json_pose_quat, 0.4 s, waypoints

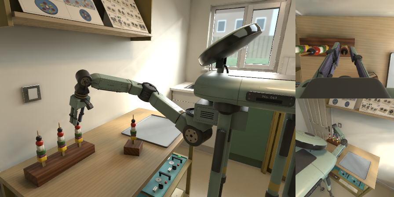R 806 250 208, 34 0 -94, 1 -100 0, 29. Base. Camera 32 809 574, 49 -83 -27, -86 -52 1
{"arm": {"position": [0.806, 0.250, 0.208], "rotation": [0.001, -0.985, -0.005, -0.173], "gripper": 0.029}, "base": [0.000, 0.000, 0.000]}

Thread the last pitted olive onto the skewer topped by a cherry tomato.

{"arm": {"position": [0.794, 0.250, 0.210], "gripper": 0.034}}
